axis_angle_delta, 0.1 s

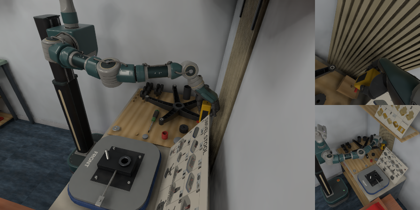R 807 -150 953, 0 0 -100, 100 -2 0, 36, tips 17 21 124, 21 72 125, 4 72 125, -12 71 122, -28 87 110. Base. Camera 741 -842 1429, -20 80 -57, 97 25 2

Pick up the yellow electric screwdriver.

position: -0.7 0.0 5.3; rotation: -0.33 0.87 0.38 0.1; gripper: 2.1; thumb: 0.2 3.9 -1.5; index: 0.0 -2.2 -0.6; middle: 0.0 -1.2 -0.4; ring: 0.0 -0.6 -0.2; little: 0.0 0.0 0.0
base: 0.0 0.0 0.0
